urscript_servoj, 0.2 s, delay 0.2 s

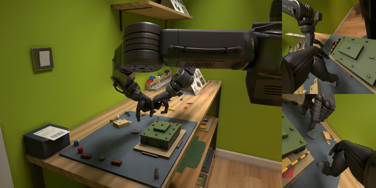R joints 97 31 -126 120 28 -58 103, 478 -59 67, 9 2 -100, 96 26 9, 12, tips 14 22 90, 14 57 92, 5 36 63, -8 34 56, -18 33 50. L joints 96 33 -117 89 136 -52 -78, 483 71 98, 0 1 -100, 35 94 0, 37, tips 12 -5 104, 13 -74 105, 5 -37 62, -8 -34 55, -18 -33 49. Torso joints 764. Base. Camera 142 760 411, 44 -85 -27, -89 -46 -2
servoj([1.6904, 0.5435, -2.2012, 2.1020, 0.4843, -1.0198, 1.7937]) # right
rq_move(216) # right
set_thumb([0.014, 0.022, 0.090]) # right
set_index([0.014, 0.057, 0.092]) # right
set_middle([0.005, 0.036, 0.063]) # right
set_ring([-0.008, 0.034, 0.056]) # right
set_little([-0.018, 0.033, 0.050]) # right
servoj([1.6807, 0.5696, -2.0475, 1.5462, 2.3748, -0.9051, -1.3663]) # left
rq_move(138) # left
set_thumb([0.012, -0.005, 0.104]) # left
set_index([0.013, -0.074, 0.105]) # left
set_middle([0.005, -0.037, 0.062]) # left
set_ring([-0.008, -0.034, 0.055]) # left
set_little([-0.018, -0.033, 0.049]) # left
set_torso([0.764])
set_base([0.000, 0.000, 0.0000])

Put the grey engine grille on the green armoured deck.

servoj([1.6893, 0.5432, -2.2016, 2.1007, 0.4837, -1.0192, 1.7936]) # right
rq_move(217) # right
set_thumb([0.015, 0.022, 0.090]) # right
set_index([0.015, 0.057, 0.092]) # right
set_middle([0.005, 0.037, 0.062]) # right
servoj([1.7549, 0.4688, -2.3416, 1.5882, 2.1584, -0.2743, -0.5232]) # left
rq_move(137) # left
set_thumb([0.013, -0.005, 0.104]) # left
set_index([0.013, -0.073, 0.105]) # left
set_ring([-0.009, -0.034, 0.055]) # left
set_little([-0.017, -0.033, 0.050]) # left
